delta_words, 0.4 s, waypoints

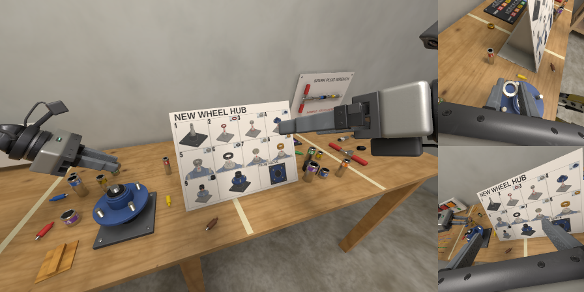R 153 109 227, -54 48 69, 84 25 48, 110. L -280 242 296, 62 68 39, 53 0 -85, 27. Base. Camera 1272, 0 54 84, 100 0 0

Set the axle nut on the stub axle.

R right 0 L right 13 down 12 near 45 cw 5 close 10 B500500500
